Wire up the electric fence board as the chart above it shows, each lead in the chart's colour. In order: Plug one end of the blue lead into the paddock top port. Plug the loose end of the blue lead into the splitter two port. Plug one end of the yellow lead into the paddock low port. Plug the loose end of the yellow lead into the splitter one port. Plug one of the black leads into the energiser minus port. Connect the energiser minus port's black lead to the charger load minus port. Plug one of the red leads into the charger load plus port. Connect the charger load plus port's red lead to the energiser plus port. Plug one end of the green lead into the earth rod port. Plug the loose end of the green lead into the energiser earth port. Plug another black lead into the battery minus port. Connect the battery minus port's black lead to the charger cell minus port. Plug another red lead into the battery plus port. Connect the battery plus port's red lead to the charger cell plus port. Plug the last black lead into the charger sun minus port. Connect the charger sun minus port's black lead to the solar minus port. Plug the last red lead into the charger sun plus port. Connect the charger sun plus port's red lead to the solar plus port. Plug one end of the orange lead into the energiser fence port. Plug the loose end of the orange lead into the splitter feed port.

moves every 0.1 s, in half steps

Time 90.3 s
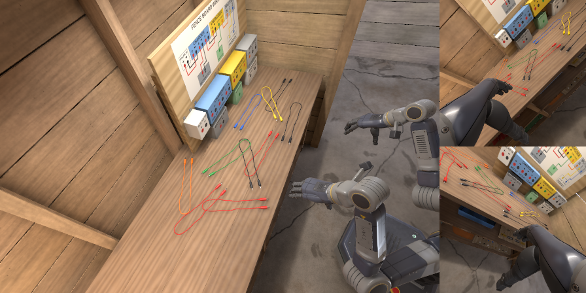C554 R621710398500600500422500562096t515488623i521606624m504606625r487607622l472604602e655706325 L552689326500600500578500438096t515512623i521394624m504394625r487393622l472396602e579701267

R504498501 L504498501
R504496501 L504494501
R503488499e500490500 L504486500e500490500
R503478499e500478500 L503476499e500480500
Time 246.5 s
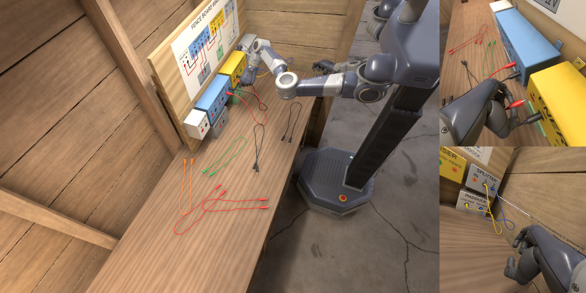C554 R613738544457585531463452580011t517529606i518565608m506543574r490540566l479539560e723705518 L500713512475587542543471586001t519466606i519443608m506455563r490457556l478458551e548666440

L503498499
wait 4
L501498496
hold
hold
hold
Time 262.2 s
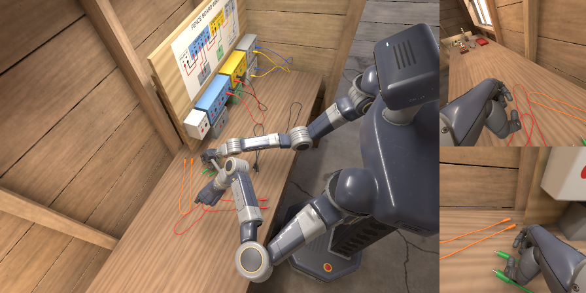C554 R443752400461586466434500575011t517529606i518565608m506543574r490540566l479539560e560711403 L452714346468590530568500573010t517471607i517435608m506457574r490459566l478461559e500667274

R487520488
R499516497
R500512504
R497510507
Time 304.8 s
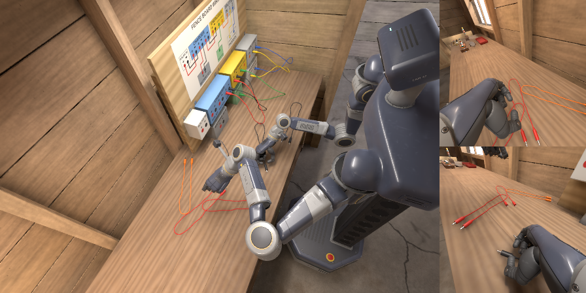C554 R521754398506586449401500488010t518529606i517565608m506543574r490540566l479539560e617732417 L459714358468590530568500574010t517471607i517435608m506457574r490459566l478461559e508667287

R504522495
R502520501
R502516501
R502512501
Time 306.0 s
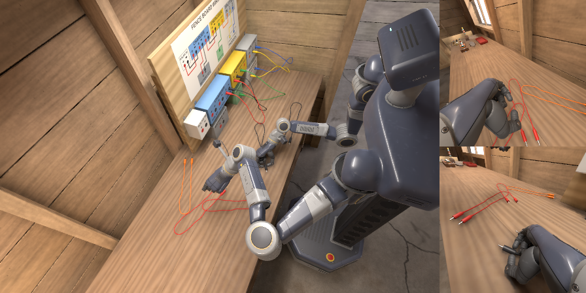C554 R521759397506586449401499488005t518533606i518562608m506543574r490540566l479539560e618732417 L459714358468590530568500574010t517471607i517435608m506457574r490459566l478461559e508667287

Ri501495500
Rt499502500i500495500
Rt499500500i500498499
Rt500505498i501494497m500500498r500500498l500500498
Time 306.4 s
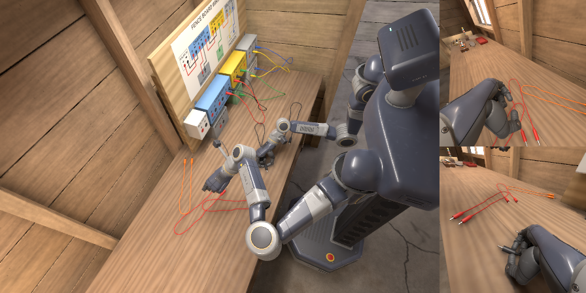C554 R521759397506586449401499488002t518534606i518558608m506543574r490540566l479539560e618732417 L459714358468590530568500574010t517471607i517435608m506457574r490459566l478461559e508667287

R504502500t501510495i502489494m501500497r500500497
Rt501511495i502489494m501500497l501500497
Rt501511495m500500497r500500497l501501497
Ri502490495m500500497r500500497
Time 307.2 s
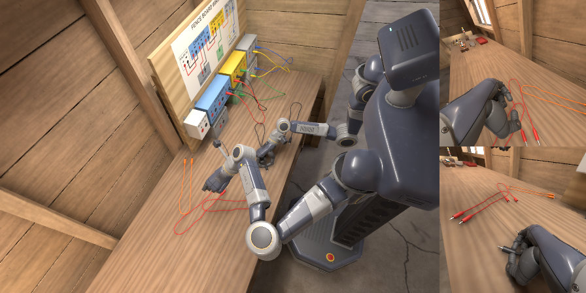C554 R521759397506586449401499488000t518535606i519557607m506543567r491540559l479540554e619732417 L459714358468590530568500574010t517471607i517435608m506457574r490459566l478461559e508667287

R502492501500502500500
R502484501
R503472499500502500500t501508496i500492496m500501498r499501498l500501498
R504462501500504500500t501505498i499495498
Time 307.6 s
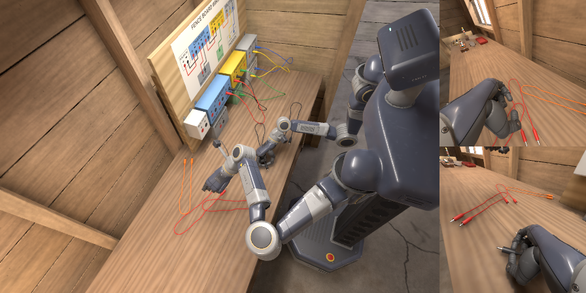C554 R521756397505586449401500489000t517535606i520557608m507543565r490541557l479541552e618732417 L459714358468590530568500574010t517471607i517435608m506457574r490459566l478461559e508667287

R506450507501510498500m500501498
R508442516500520496500m500501499r500502499
R516448535500534496500
R525462551500546494500i501494496
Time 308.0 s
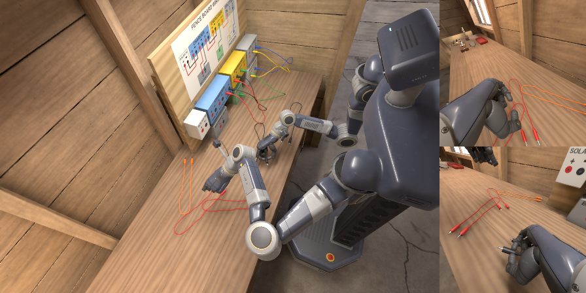C554 R522745401499586449400502504001t517534606i519557608m506545563r490542556l478541551e620732417 L459714358468590530568500574010t517471607i517435608m506457574r490459566l478461559e508667287

R529472557499552493500i501494497
R526478558497554492500t501507497i501493496
R518482557496552494500t501508496i501492496
R508486555496552494500t501509495i502491495
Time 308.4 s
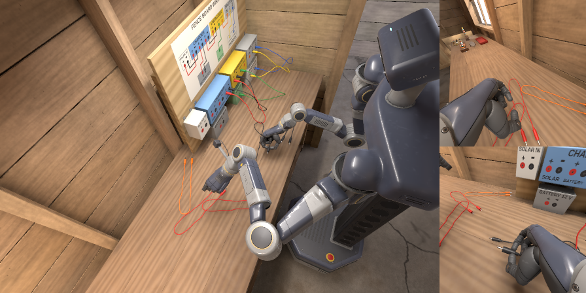C554 R526740414484585450410507543001t517534606i518557608m506545563r490543556l478541551e627731415 L459714358468590530568500574010t517471607i517435608m506457574r490459566l478461559e508667287

R495490554496552494500t500505497i501495497
R485494554496552494500t501506498i501494497
R475498552496552494500t500505498i500495497
R468502552496554494500t501505498
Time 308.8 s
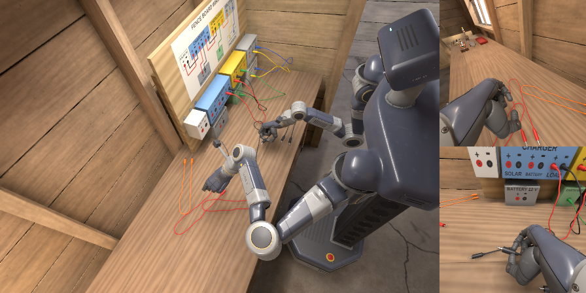C554 R523739426469585457434513574002t517534606i518557608m506545563r490543556l478541551e624732416 L459714358468590530568500573010t517471607i517435608m506457574r490459566l478461559e508667287

R465500550495554496500
R463500550493552497500
R463500550493552497500
R465502550493554497500
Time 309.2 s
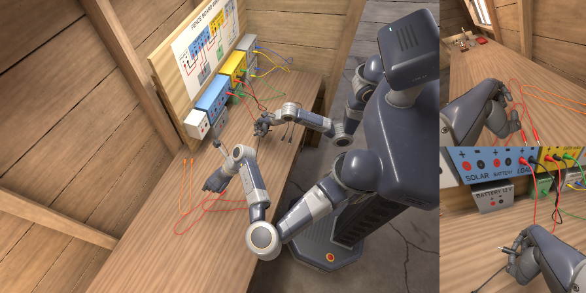C554 R514739437457584468468519593002t517534606i518557608m506545563r490543556l478541551e612732418 L459714358468590530568500574010t517471607i517435608m506457574r490459566l478461559e508667287

R465502550494554500500
R462500552494554500500
R462500552494554500500
R460504551493552501500
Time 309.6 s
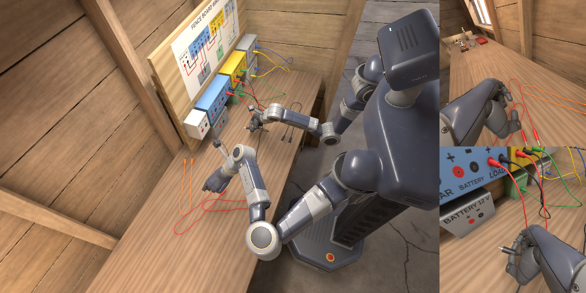C554 R504740449447583483507524597002t517534606i518557608m506545563r490543556l478541551e598729419 L459714358468590530568500574010t517471607i517435608m506457574r490459566l478461559e508667287

R446512554493550501500
R433520559493546501500
R427526553497532503500t500506497i501494497
R432530541499518502500t500507496i501493496
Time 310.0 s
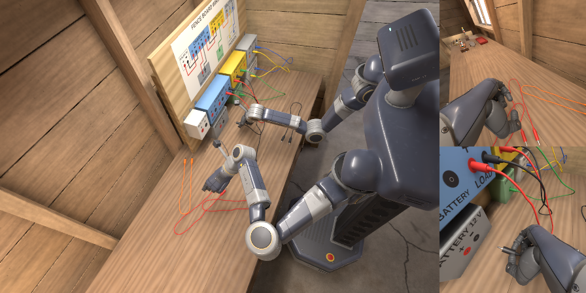C554 R490744461443582497537528588002t517534606i518557608m506545563r490543556l478541551e581722421 L459714358468590530568500574010t517471607i517435608m506457574r490459566l478461559e508667287

R444524531499510502500t500509496i502492496
R459516522i502491495
R474510516499502502500t501511495i502490494
R485504509t502512494i502489493
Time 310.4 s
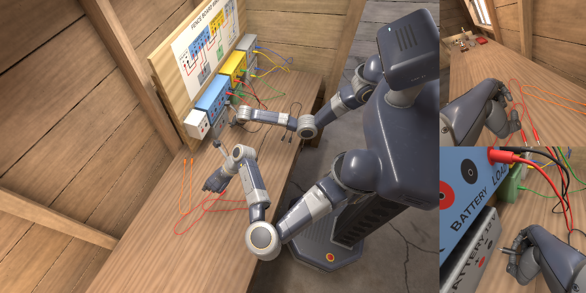C554 R480748466443582500542529586001t516535606i519556608m506545563r490543556l478541551e572715423 L459714358468590530568500574010t517471607i517435608m506457574r490459566l478461559e508667287

Rt502510495i502490495
R501500503t501506497i500494497
Rt502505497i497496498
hold
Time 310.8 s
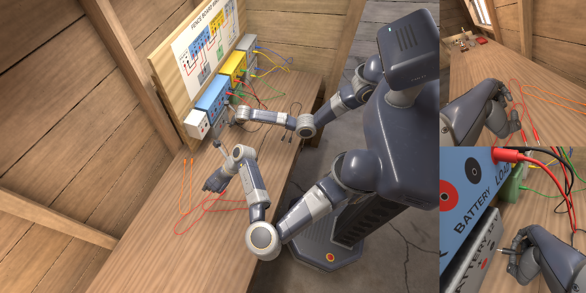C554 R479749467443582500542529586001t516534606i520556608m506545563r490543556l478541551e571715423 L459714358468590530568500574010t517471607i517435608m506457574r490459566l478461559e508667287

hold
R503498499
hold
R504498501 B500501500
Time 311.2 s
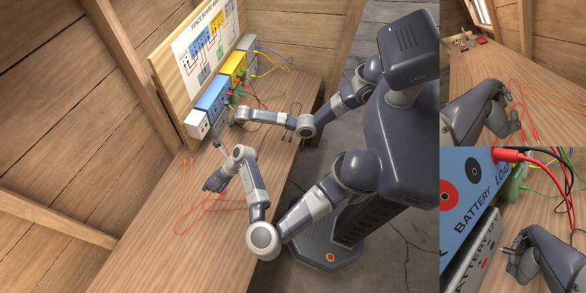C554 R479749467443582500542529586001t517535606i519557608m506545563r490543556l478541551e571715423 L459714358468590530568500574010t517471607i517435608m506457574r490459566l478461559e508667287

R504498506 B500502500
R507500509 B500504500
R509500510 B500506500
R510498513 B500508500
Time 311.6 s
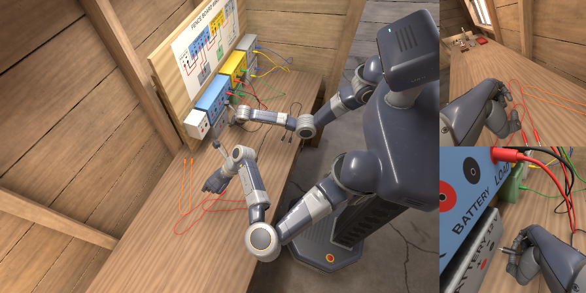C554 R479749467443582500542529586001t517535606i519557608m506545563r490543556l478541551e571715422 L458714357468590530568500574010t517471607i517435608m506457574r490459566l478461559e507667285

R509498515 B500509500
R510498517 B500510500
R511498520 B500511500
R513498522 B500512500
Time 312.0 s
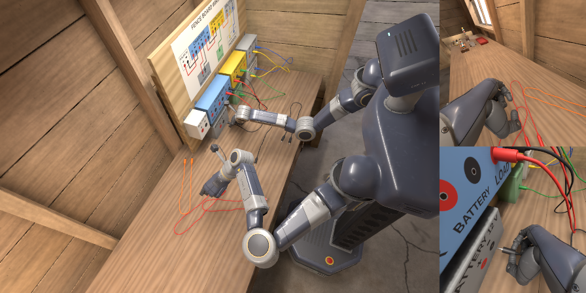C554 R479749467443582500542529586001t517535606i519557608m506545563r490543556l478541551e570716420 L456714353468590530568500574010t517471607i517435608m506457574r490459566l478461559e505667282

R514498525 B500513500
R516498526 B500514500
R517498526 B500515500
R517498528500502500500 B500516500
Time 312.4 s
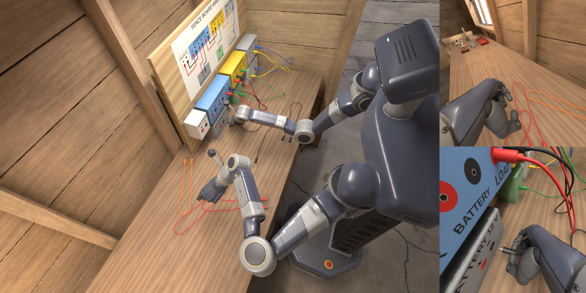C554 R479749467443582500541529586001t517535606i519557608m506545563r490543556l478541551e569716416 L453714348468590530568500574010t517471607i517435608m506457574r490459566l478461559e502667276

R517500528 B500517500
R517500528 B500517500
R518498531 B500516500
R516498530 B500516500
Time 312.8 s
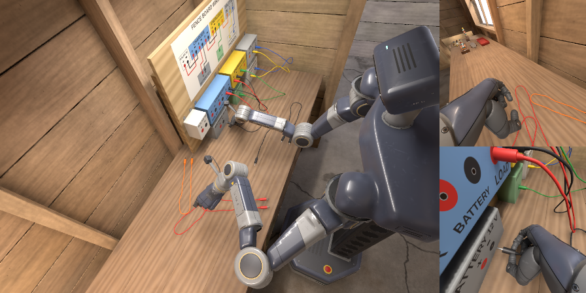C554 R479749467443582500542529586001t517535606i519557608m506545563r490543556l478541551e567717411 L450714341468590530568500574010t517471607i517435608m506457574r490459566l478461559e499667270

R516498530 B500516500
R517498528 B500516500
R516498526 B500515500
R516498526 B500515500
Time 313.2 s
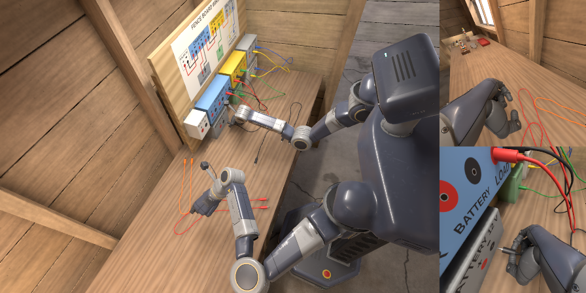C554 R479749467443582500542529586001t517535606i519557608m506545563r490543556l478541551e565717407 L447714335468590530568500573010t517471607i517435608m506457574r490459566l478461559e496667263

R516498526 B500514500
R514500523 B500513500
R513500520 B500511500
R511498520 B500510500
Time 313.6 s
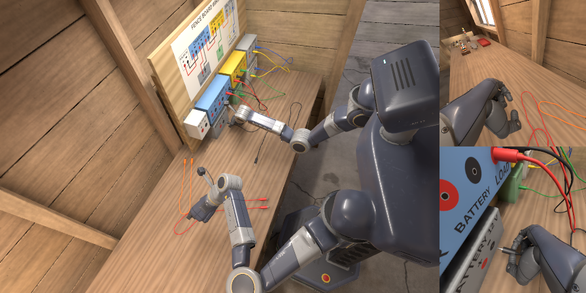C554 R478749467443582500542529586001t517535606i519557608m506545563r490543556l478541551e563717404 L445714330468590530568500573010t517471607i517435608m506457574r490459566l478461559e494667258

R510498517 B500509500
R509498515 B500508500
R509500510 B500507500
R508498507 B500505500
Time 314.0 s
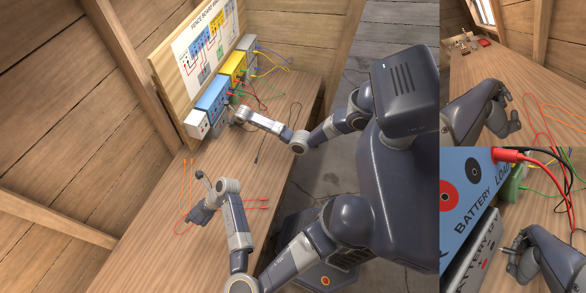C554 R478749467443582500542529586001t517535606i519557608m506545563r490543556l478541551e562717402 L443714327468590530568500573010t517471607i517435608m506457574r490459566l478461559e492667255

R504498506 B500503500
hold
R503500503
hold
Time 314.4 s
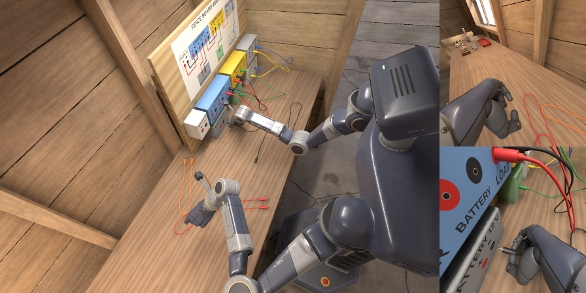C554 R478749467443582500542529586001t517535606i519557608m506545563r490543556l478541551e561717401 L443714326468590530568500573010t517471607i517435608m506457574r490459566l478461559e492667254

hold
hold
R496500499498512495500
R490500498495520491500
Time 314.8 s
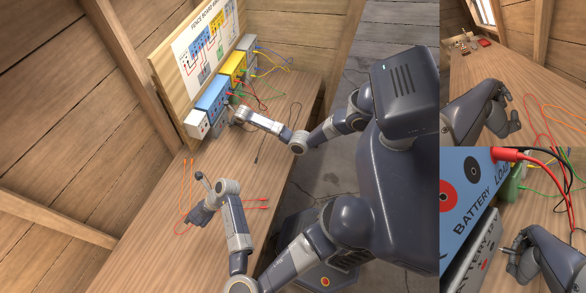C554 R478749467444583502546529584001t517535606i519557608m506545563r490543556l478541551e560716402 L443714326468590530568500574010t517471607i517435608m506457574r490459566l478461559e492667254

R489498500497516492500i501493497
R492498503t500505498i500494497
R494498504
R495496507
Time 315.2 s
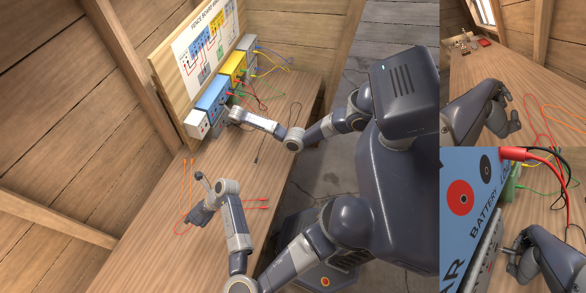C554 R476749468447585504552529580001t516534606i518557608m506545563r490543556l478541551e555712403 L443714326468590530568500573010t517471607i517435608m506457574r490459566l478461559e492667254

R495494507
R498494506
R499494504
hold
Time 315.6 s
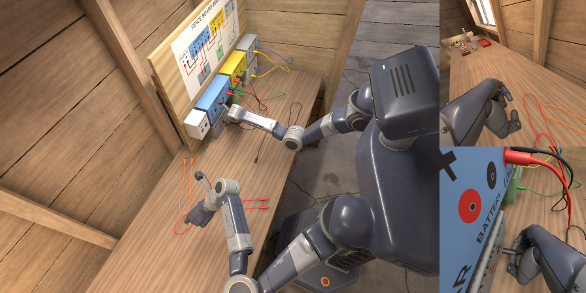C554 R475748469447585504552529580001t515534606i518557608m506545563r490543556l478541551e554710404 L443714326468590530568500574010t517471607i517435608m506457574r490459566l478461559e492667254

Rt503507497i502493497
Rt503508496i502492496
Rt503512495i502489494r500500501
R495498502t504520488i503482487m500500501l500500501
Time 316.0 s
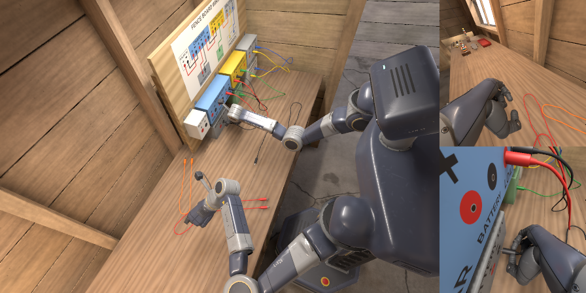C554 R475748469447585504552529580001t516535606i519556608m506545563r490543556l478541551e554710404 L443714326468590530568500573010t517471607i517435608m506457574r490459566l478461559e492667254

R488498502t506528480i506475479
R486496503t506529478i507474478
R483494504t506529478i507473477
R481492503m500500499r500500499l500500499
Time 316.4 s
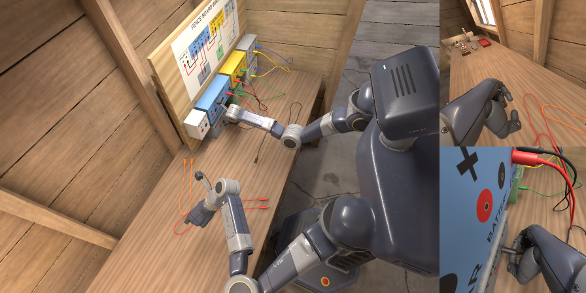C554 R472748469448585504553529580000t515536606i518557608m506545564r490543557l478541552e552708405 L443714326468590530568500573010t517471607i517435608m506457574r490459566l478461559e492667254

R480490503
R482490501
hold
R484492502
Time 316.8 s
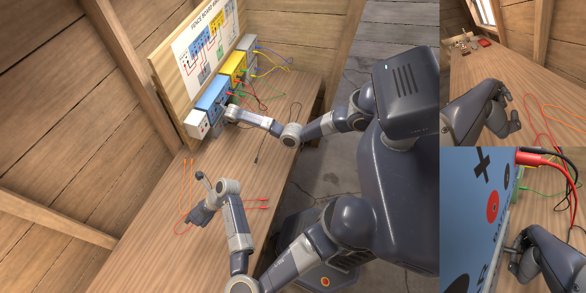C554 R472748469448585504553529580000t515538605i518559608m506545563r490543556l478541551e551707405 L443713326468590530568500573010t517471607i517435608m506457574r490459566l478461559e492667255

R486492503
R495494502
R505498504
R510500502
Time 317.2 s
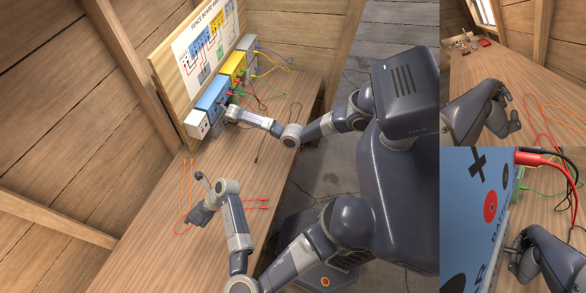C554 R472748469447585504552529580000t515538605i518559608m506545563r490543556l478541551e552708405 L443714326468590530568500574010t517471607i517435608m506457574r490459566l478461559e492667255

R513500501
hold
hold
hold
Rt506525481i507473479m500500501r500500501l500500501
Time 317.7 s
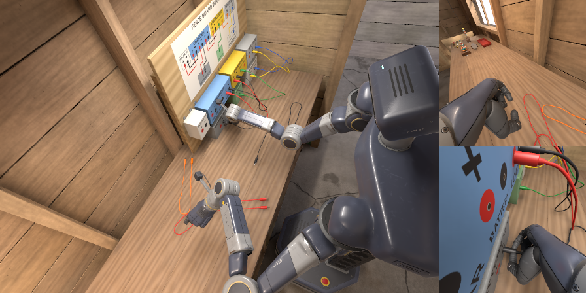C554 R472748469447585504552529581000t516538606i518558608m506545563r490543556l478541551e553709405 L443714326468590530568500574010t517471607i517435608m506457574r490459566l478461559e492667254

Rt504514492i504484490m500499505r500500503l501499503
Rt502498500i500500498m500499509r500498508l501498507
Rt501492500i499507499m500501508r500499506l501499505
Rt501491500i499509500m500500507l500499503
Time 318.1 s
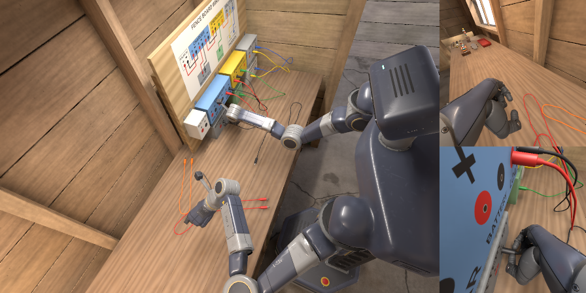C554 R473748469447585504552529580006t517532606i518561607m507545571r490541563l478540557e553709405 L443714326468590530568500573010t517471607i517435608m506457574r490459566l478461559e492667254

Rt501492500r500500502l500500502
Rt501497500i500502500m500500501r500500502
Rt500501500m500500501
R504494501i500499500r500500502l501500501
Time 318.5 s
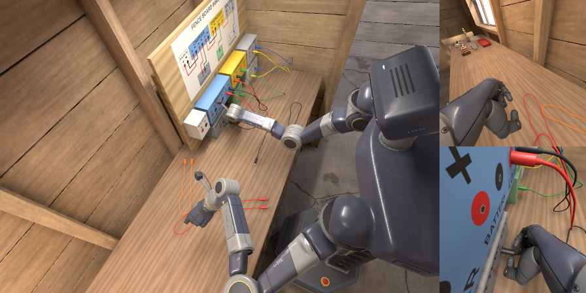C554 R473748470447585504552529580012t518528606i518566608m507544574r490541565l478540558e553709405 L443714326468590530568500573010t517471607i517435608m506457574r490459566l478461559e492667254

R506488502r500499501
R510480502
R515472500r500499501
R526468489500496500500
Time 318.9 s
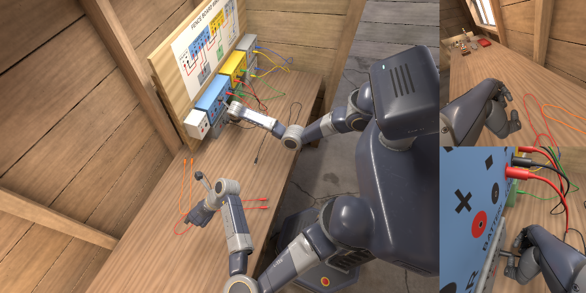C554 R475743470447585504552529580010t517529606i517565608m507544575r490540566l479540559e553710404 L443714326468590530568500574010t517471607i517435608m506457574r490459566l478461559e492667254

R540468475500488500500
R553474459503476499500
R562482443506462496500
R566490434506452496500
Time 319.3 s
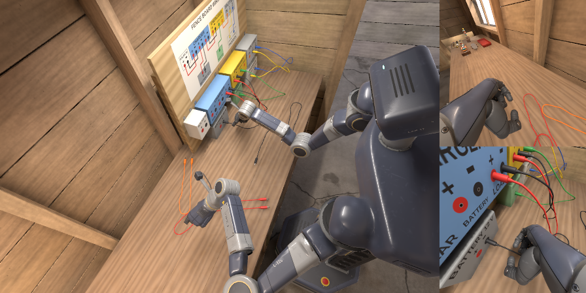C554 R487739459449586495534525591010t517529606i517565608m507544575r490540566l479540559e563719399 L443714326468590530568500573010t517471607i517435608m506457574r490459566l478461559e492667254

R564494431508448497500
R562498432508448497500
R562498432507448499500
R559498433507448499500
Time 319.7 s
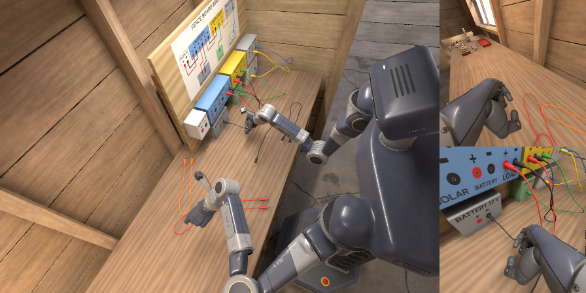C554 R501738444455587481497519598010t517529606i517565608m507544575r490540566l479540559e581728393 L443714326468590530568500574010t517471607i517435608m506457574r490459566l478461559e492667254

R557498434509448499500
R549498438508450501500
R539498440507450503500
R526498446507448503500
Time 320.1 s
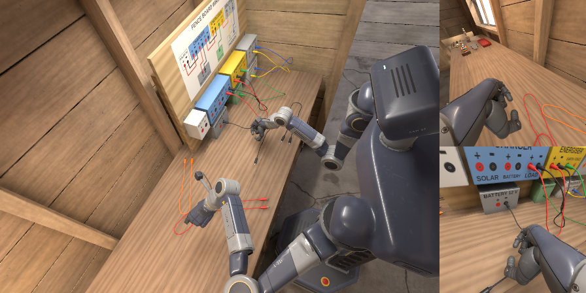C554 R510738430463588471460513591010t517529606i517565608m507544575r490540566l479540559e596732387 L443714326468590530568500573010t517471607i517435608m506457574r490459566l478461559e492667254

R513498451507448503500
R502498458507450503500
R495498459506450502500
R492498460505448504500
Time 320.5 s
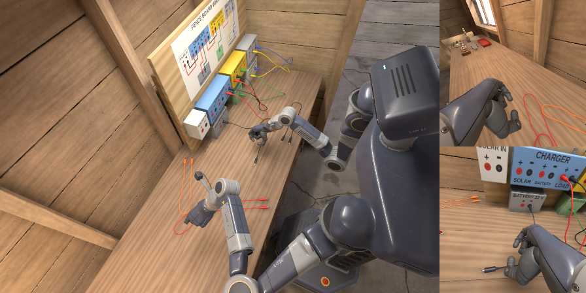C554 R511738420474589464429507570010t517529606i517565608m507544575r490540566l479540559e600732385 L443714326468590530568500573010t517471607i517435608m506457574r490459566l478461559e492667255

R490498459506448507500
R491498464506452507500
R494498467504458506500
R495498474502468505500
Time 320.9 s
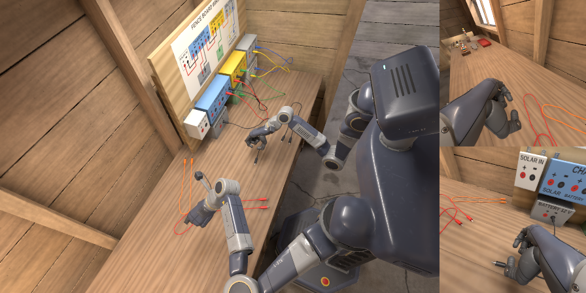C554 R509737412483590460409501542010t517529606i517565608m507544575r490540566l479540559e598732387 L443714326468590530568500574010t517471607i517435608m506457574r490459566l478461559e492667254

R497498481501478503500
R500498489501488503500
R501500496499494502500
R503500499500498500500
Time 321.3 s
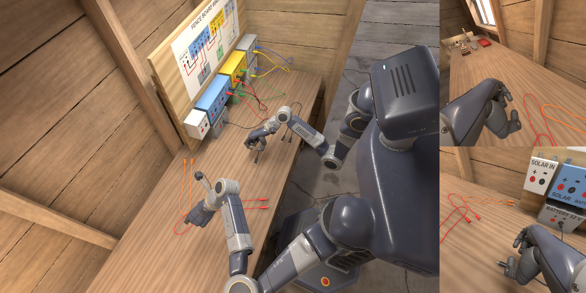C554 R508737410485590458406500534010t517529606i517565608m507544575r490540566l479540559e597732387 L443714326468590530568500574010t517471607i517435608m506457574r490459566l478461559e492667254

hold
hold
B500499500
B500493499
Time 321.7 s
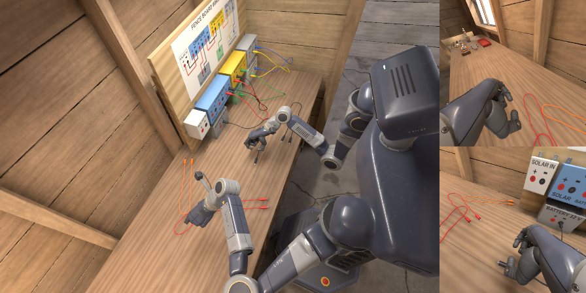C554 R509737410485590459406500534010t517529606i517565608m507544575r490540566l479540559e597732387 L443714326468590530568500573010t517471607i517435608m506457574r490459566l478461559e492667255

B500484499
B500481499
B501488499
hold
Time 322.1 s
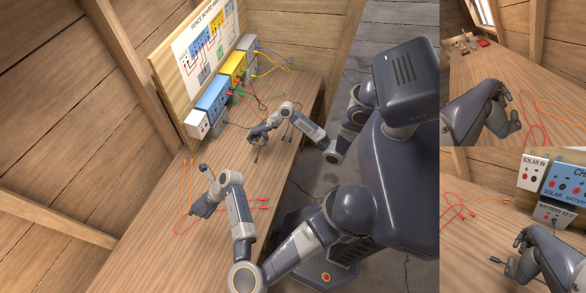C554 R512738418485590458406500534010t517529606i517565608m507544575r490540566l479540559e599732393 L446713334468590530568501573010t517471607i517435608m506457574r490459566l478461559e494667261

hold
hold
hold
hold
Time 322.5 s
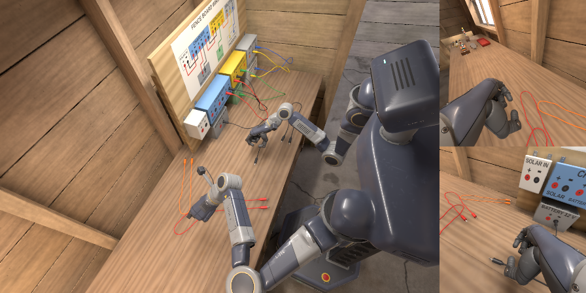C554 R511737415485590459406500534010t517529606i517565608m507544575r490540566l479540559e599732393 L445714331468590530568500573010t517471607i517435608m506457574r490459566l478461559e494667260

hold
hold
hold
hold
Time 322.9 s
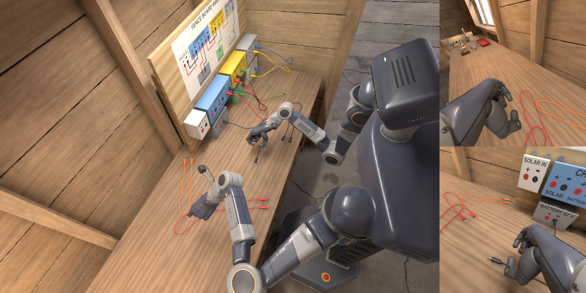C554 R511737416485590459406500534010t517529606i517565608m507544575r490540566l479540559e599732393 L445714332468590530568500573010t517471607i517435608m506457574r490459566l478461559e494667261

R503522499
R504544500
R506546500
R504536500
